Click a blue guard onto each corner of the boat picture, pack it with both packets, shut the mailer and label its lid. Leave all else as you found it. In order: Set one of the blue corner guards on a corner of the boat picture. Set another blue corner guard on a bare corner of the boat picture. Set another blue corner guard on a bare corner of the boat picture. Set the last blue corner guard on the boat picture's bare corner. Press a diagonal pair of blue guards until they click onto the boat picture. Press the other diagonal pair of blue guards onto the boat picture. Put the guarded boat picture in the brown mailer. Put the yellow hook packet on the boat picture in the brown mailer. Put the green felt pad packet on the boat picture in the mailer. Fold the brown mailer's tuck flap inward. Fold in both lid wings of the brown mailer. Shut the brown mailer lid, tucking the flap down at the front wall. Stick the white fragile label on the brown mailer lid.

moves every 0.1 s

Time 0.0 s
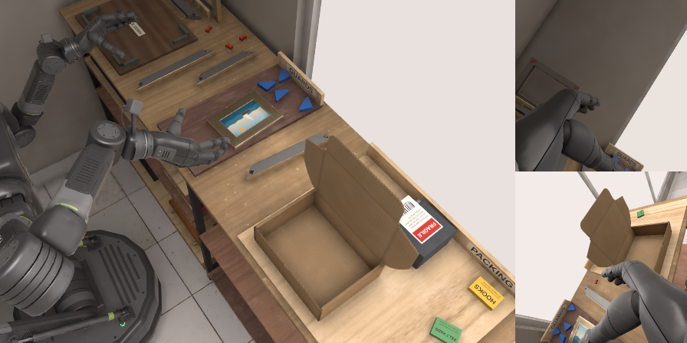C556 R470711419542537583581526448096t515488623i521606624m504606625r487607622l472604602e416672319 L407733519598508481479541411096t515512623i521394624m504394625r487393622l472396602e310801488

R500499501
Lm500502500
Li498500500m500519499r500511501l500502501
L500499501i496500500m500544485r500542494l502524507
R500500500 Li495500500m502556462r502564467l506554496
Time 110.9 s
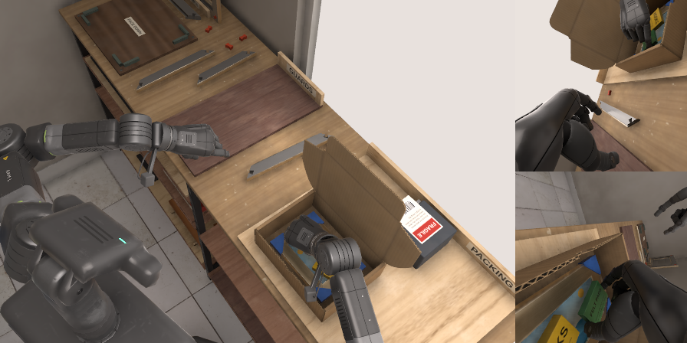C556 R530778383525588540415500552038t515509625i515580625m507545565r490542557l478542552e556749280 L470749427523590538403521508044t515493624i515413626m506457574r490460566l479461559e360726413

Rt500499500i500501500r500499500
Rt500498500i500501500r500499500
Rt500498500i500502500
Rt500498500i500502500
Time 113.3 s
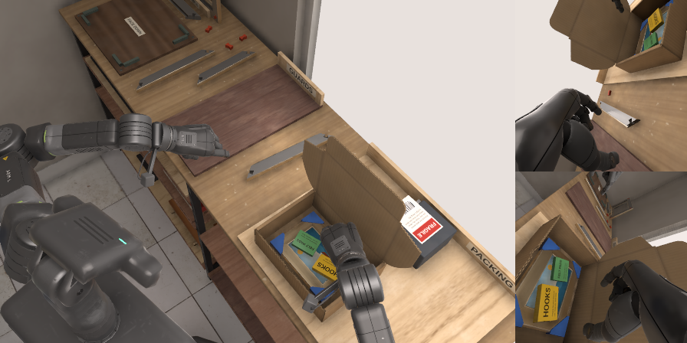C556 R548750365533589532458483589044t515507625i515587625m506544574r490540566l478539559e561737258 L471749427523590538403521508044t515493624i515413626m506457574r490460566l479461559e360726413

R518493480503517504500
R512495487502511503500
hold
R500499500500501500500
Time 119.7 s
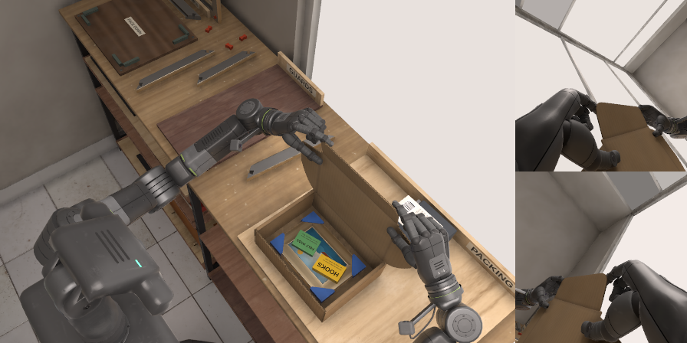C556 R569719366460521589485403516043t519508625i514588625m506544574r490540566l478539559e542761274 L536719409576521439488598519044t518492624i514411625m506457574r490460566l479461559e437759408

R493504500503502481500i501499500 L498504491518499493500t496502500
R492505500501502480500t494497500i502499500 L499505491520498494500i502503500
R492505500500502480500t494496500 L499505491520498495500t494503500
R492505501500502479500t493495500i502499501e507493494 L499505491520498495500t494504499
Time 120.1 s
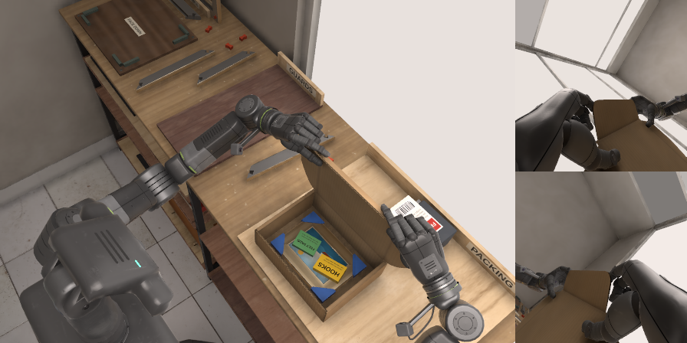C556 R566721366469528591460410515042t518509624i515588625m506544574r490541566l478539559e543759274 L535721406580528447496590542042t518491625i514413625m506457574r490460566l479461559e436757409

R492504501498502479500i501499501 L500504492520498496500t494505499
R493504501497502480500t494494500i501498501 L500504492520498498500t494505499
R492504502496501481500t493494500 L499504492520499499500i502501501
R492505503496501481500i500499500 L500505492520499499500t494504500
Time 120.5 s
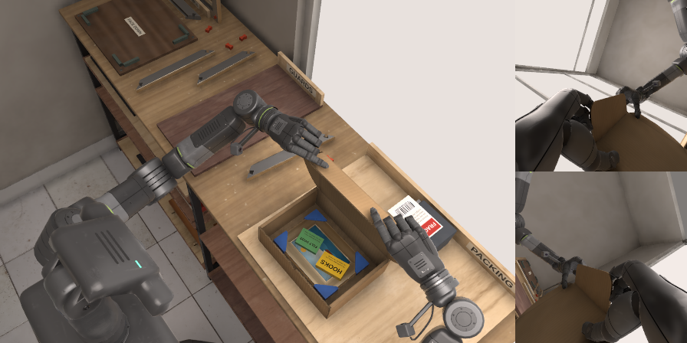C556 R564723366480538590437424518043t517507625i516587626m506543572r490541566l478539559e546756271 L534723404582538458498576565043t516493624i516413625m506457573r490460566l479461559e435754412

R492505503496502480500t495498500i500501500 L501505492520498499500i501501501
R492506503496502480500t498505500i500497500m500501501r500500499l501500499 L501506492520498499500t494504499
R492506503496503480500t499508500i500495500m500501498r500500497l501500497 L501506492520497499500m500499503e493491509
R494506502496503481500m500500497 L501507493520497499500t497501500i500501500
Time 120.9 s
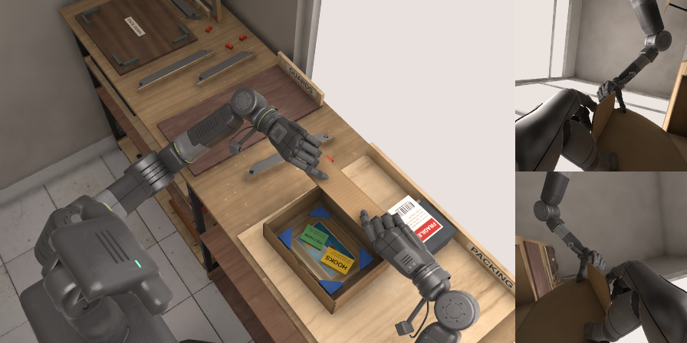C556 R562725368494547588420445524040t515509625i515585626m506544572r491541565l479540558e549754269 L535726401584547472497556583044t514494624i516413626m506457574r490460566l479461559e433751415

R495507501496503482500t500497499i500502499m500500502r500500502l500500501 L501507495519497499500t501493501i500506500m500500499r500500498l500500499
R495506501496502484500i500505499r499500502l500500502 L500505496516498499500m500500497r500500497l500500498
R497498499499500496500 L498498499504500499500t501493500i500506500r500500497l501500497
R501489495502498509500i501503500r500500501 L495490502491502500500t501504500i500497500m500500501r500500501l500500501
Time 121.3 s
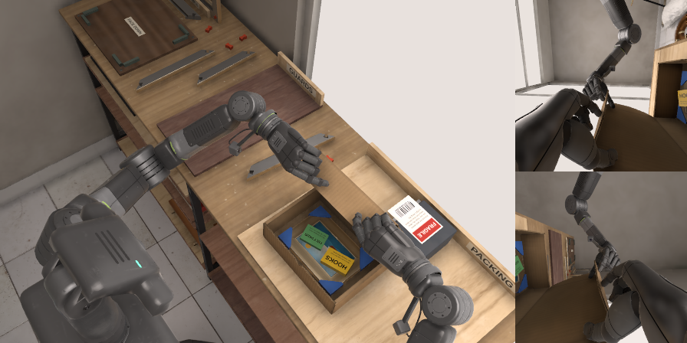C556 R561727368505550586412462528044t515507624i515588625m506544574r490540565l479540559e550752267 L535727401585550483495539592037t515488625i515416626m506456572r490460564l479461558e431749417

R504485492504497516500 L493486505483503501500i500496500
R504484490505497518500i500499500 L491484507482503501500i501496500l500500502
R505484484504498518500 L486484510482502500500
R508485478504498517500 L481485514482502500500i501500499
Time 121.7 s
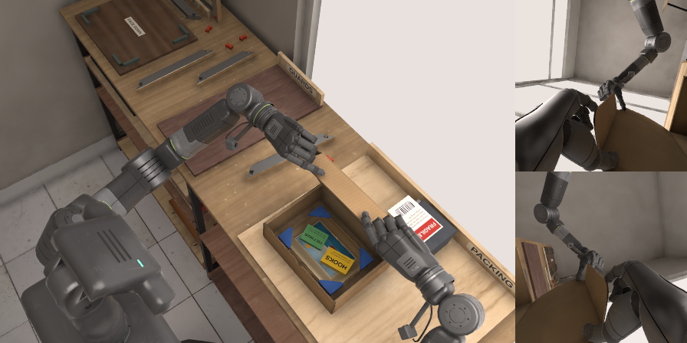C556 R563721364490545589423440522045t515506624i515588625m506544574r490540566l479540559e549754267 L532721403584545469498560580045t515493625i515411626m506456574r490460566l479461559e431751416

R510486475503498516500 L479486516483502501500
R511488477501498514500e501499490 L481488516486502503500
R514492483495498511500e507489492 L487492517491503507500i500501500
R516497489490497507500 L493496519496504512500
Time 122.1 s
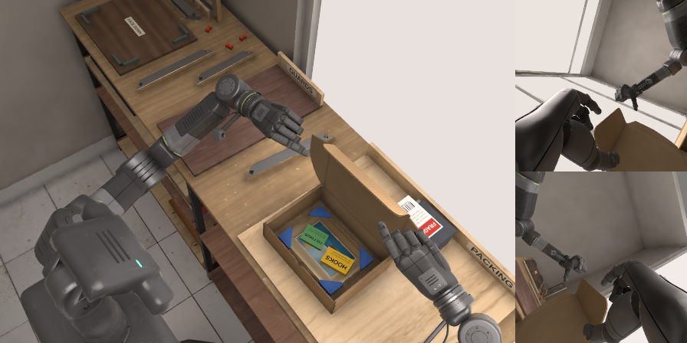C556 R567717355479542588436426520045t515506624i515588625m506544574r490540566l479540559e550753263 L524717410581541458497574567045t516494625i515412625m506456574r490460566l479461559e428751417

R518500494486496504500 L499500519500504515500
R518502497483495501500 L502502519502504516500
R518502498482495500500 L503503518504504517500
R518503498482496500500 L502503518504505517500
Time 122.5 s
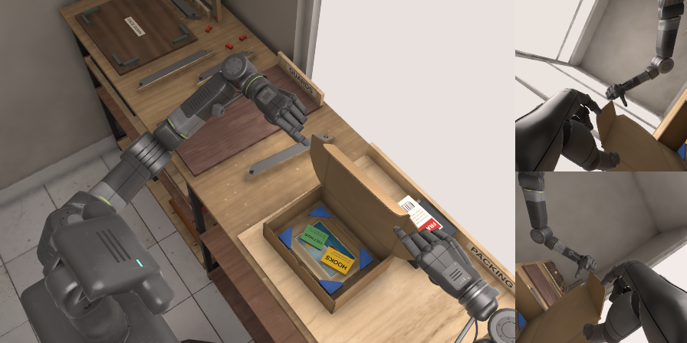C556 R575718353472559576437429532045t515506624i515588625m506544574r490540566l479540559e556741266 L524719418567559454484571568045t515494625i515412625m506456574r490460566l479461559e433740421

R518504498482496501500 L502503517504505517500
R517503498484496501500 L503502516504504516500
R510501498489497500500 L501501510503502511500
hold
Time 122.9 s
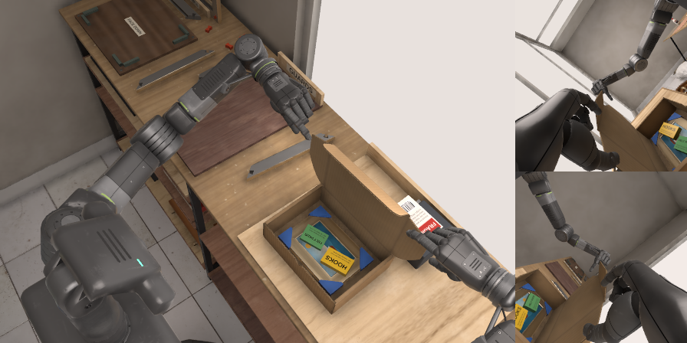C556 R582721352468573560436436543045t515506624i515588625m506544574r490540566l479540559e559729273 L525721424550573454474564573044t515494625i515413625m506456574r490460566l479461559e441728423

R499499499 L498499499501500501500
hold
hold
hold
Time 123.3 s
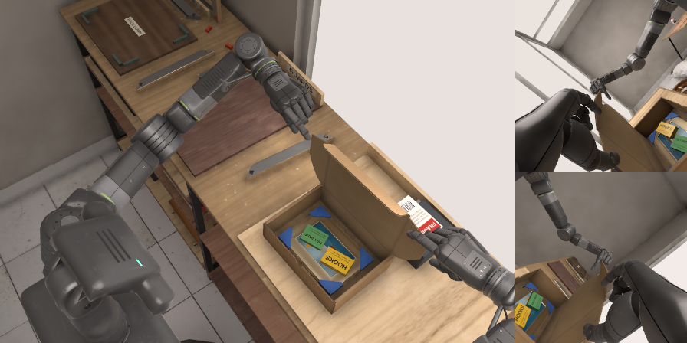C556 R582721352468574559436437544045t515506624i515588625m506544574r490540566l479540559e560729273 L524721424550574454474563573044t515494625i515413625m506456574r490460566l479461559e441728423

R507503510504497498500 L512504504501503496500
R514507521508494495500 L524508508503506492500
R509515528507494495500 L529516501503505492500
R497523529 L526523490
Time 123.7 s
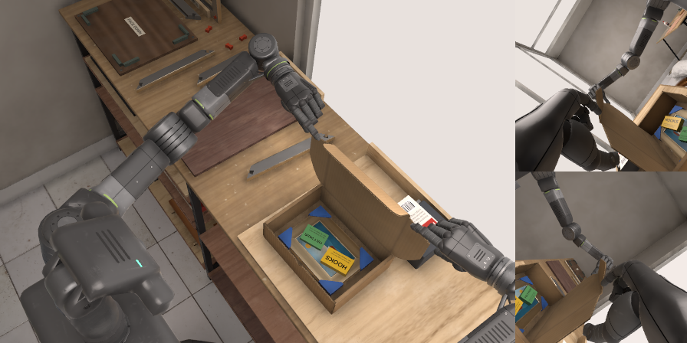C556 R585724359467571563430437535045t515506624i515588625m506544574r490540566l479540559e559722283 L533724426553571453483563576044t515494625i515413625m506456574r490460566l479461559e451722420

R490523522501499499500 L519523485501501499500
R490516514 L511516487
R494508506499504501500 L505508492499496502500
R496503502496510503500 L501503496498489505500e481517506
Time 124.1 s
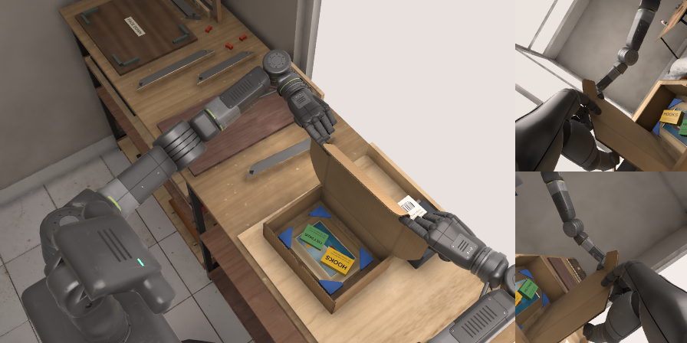C556 R583731366468571563431437535045t515506624i515588625m506544574r490540566l479540559e557726287 L539732421553571454482563576044t515494625i515413625m506456574r490460566l479461559e454726417

R496501498497515506500 L497500497495485504500e470525509
R494500496500517508500i500500501e497535467 L494500495493483501500
R493501496502517508500e495533466 L494501494491483500500
R493502496502517508500m500499500 L494502494491483500500i499500501
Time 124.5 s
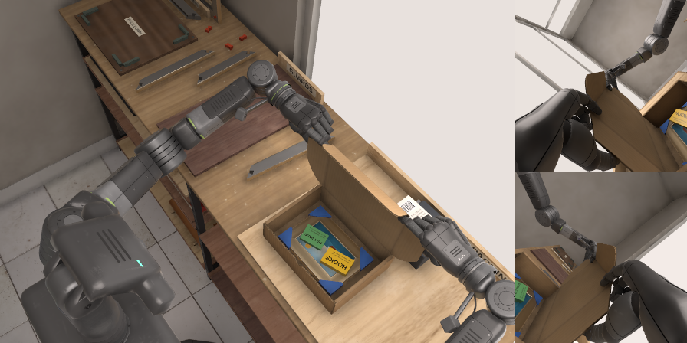C556 R581732366476569568446432550044t515506624i516586626m506544574r490540566l479540559e556739274 L538732420560570460464568564044t515494625i516413625m506456574r490460566l479461559e440738420

R493503497502518509500t501500501i498501500 L495503494491482500500
R493504498502518509500 L496504494492482500500
R493504498502519508500i497502499 L496504494492482500500i498499500
R493504498502519507500i497502499 L497504493493482500500t500500499i497499499
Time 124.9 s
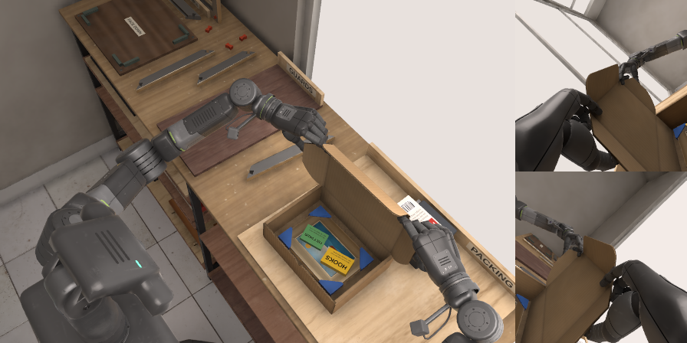C556 R578732365486566574467426559044t514506625i516587626m506544574r490540566l479540559e552750262 L536733418568566468450574546045t514494625i516413626m506456574r490460566l479461559e427747419

R493503499502519507500t501500500 L497503492493481500500m501501500
R493503499502519506500 L497503492494481499500e469506500
R492503500502519506500i497500500 L498503492494481499500
R491503501503520505500t503499500 L499503491495480498500t502500500i498501500
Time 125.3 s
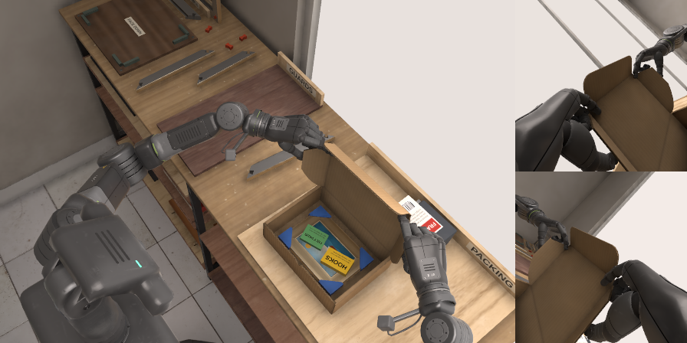C556 R576733365500563578489423563044t513507625i515588625m506543574r490540566l479540559e548755252 L536733416575563481442577525044t513493624i515412625m507456575r490460566l479461559e415749419

R491502501503518504500m499499500 L499503491495482498500m500501499
R492502501502515503500 L499502491496485499500t504501501e486497501
R493502502502513503500t504499499 L500501491497487499500m499501500e498515491
R493502502503513504500t506499499m500501500 L501500491497487498500t505502501m499500500e508535478
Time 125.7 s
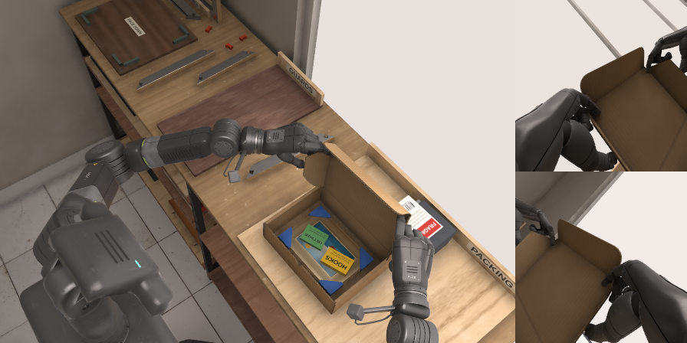C556 R573734365515560578506420560044t513507624i514588625m505543574r490540566l479540559e545757246 L535734413579561495440579508043t512493624i513413625m507457574r490460566l479461559e409749419

R493502504505514505500m501501500 L502501492495487496500t506502500i502500500
R494501505506514505500i500499499 L503500493494486495500m500499500
R494501506507514505500i500500499 L503501493493486494500t506501500
R493501506507513505500t505499501 L503501493493486494500t506501500
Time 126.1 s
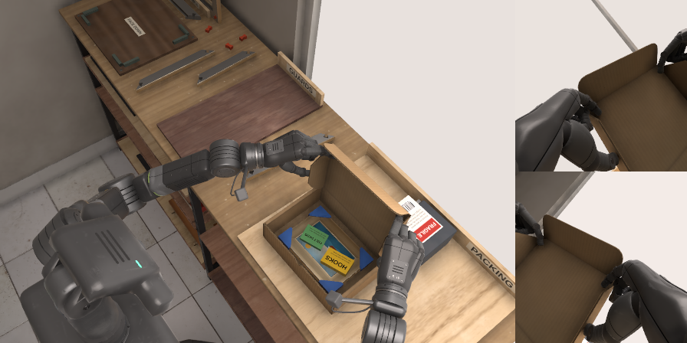C556 R571734367526555580521416551044t515506623i514586625m506543574r490540566l479540559e534770254 L537734410583555506445583492044t514494624i515413625m506457574r490460566l479461559e416767405

R493501505507513506500t505499501i500502500 L503501493493487494500
R497500502503506504500t505499501 L501500496496494497500
R502498497497496499500t505500501i501502501 L497498503501504503500
R507497493492488496500e538472472 L495496508506511507500
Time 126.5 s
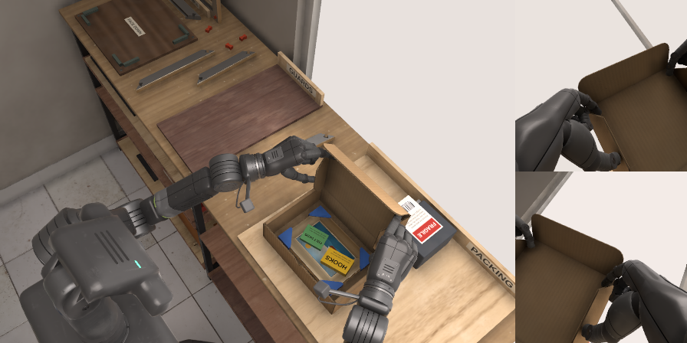C556 R570734368530553580528415546046t517504624i514587625m506543574r490540566l479540559e527776260 L537734409584553509449584484045t517495624i515413625m506457574r490460566l479461559e420773397

R508496491490486496500e541464468 L494496510507514508500t502499500
R508495491491485496500i501499500e540458467 L493495510506515507500t501498500
R507493490493484496500t502502500e536455468 L491493510506516505500t500497500
R508493489496485496500t501502500i500499500e527461475 L491493510504515504500e480446534
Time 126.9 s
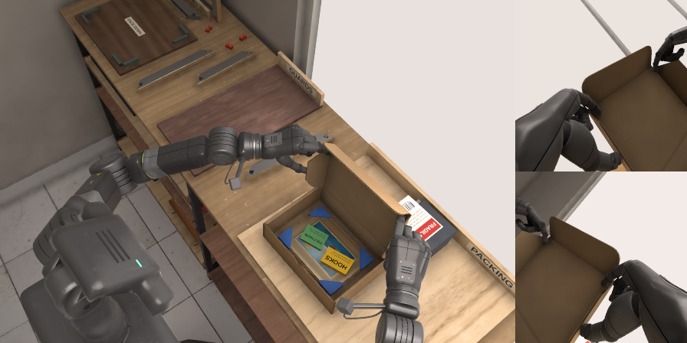C556 R573733364517561577511421560046t519505625i515587625m506543574r490540566l479540559e543759247 L534733412579561498439579504045t518495624i515413625m506457574r490460566l479461559e409752418

R508491489498487497500t500503499e518471484 L491492512503513503500t499497500e489464520
R507491490498488498500t499502499e511482494 L493491509502512501500e499486507
R506491491498487499500t497501500e508490503 L493490508502513501500t498500500
R506490491498486498500t497502500i500499500e506493508 L493489508502514501500t498498500i500502500
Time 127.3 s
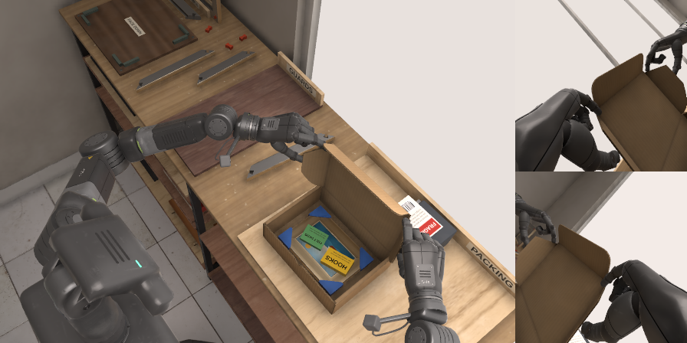C556 R576730360505564577497423564043t518507624i515587626m506543574r490540566l479540559e549750244 L531730417576563487439577518043t517493624i515413625m506457574r490460566l479461559e407743423

R506490492498489499500t497505500i500493500e506493508 L494490507501511502500t499495500i500505500
R507491493496495501500i500490500 L495491507500505504500t499495500i500505500
R507492495494502504500t499504500i500496500 L497493507499498507500t500495500i500505500
R507492497491507505500t499504500i500496500 L499492508497493510500t500496500i500505500
